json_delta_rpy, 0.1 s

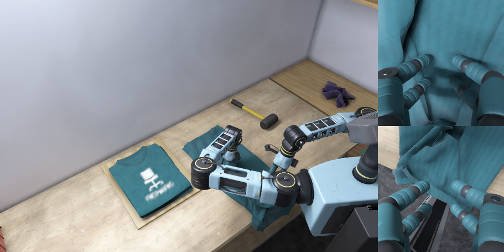R 259 178 1011, -13 22 -97, 75 -61 -24, 27, tips 19 -22 131, 19 22 131, -19 21 131, -19 -21 131. L 417 347 900, -3 3 -100, 64 -76 -4, 25, tips 19 21 131, 19 -21 131, -19 -21 131, -19 21 131. Base. Camera -437 549 2049, 71 -1 -71, -7 -100 -5

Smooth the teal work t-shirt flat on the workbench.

{"left": {"position": {"x": -0.4, "y": 0.3, "z": 4.7}, "grip": 0.23}}
